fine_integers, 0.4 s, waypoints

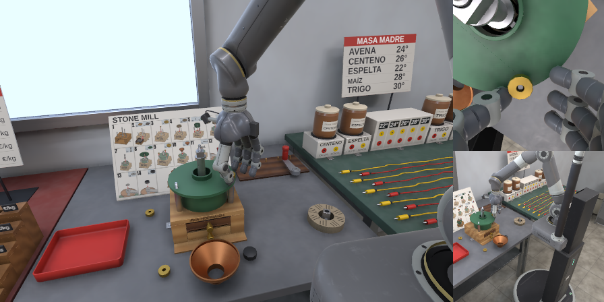R 487 216 186, 1 -1 -100, 68 -73 2, 41, tips 0 -32 175, 30 32 178, 0 33 178, -30 32 178. Base. Camera -80 323 533, 89 -13 -44, -16 -99 -3
48684,21624,18613,29049,11449,131,4143,0,-3180,17544,3034,3232,17815,0,3292,17786,-3034,3202,17818,0,0,0

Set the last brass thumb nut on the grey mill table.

49135,23254,18863,30069,7839,181,4417,0,-3491,17530,3034,3202,17776,0,3278,17779,-3034,3175,17766,-22,0,3
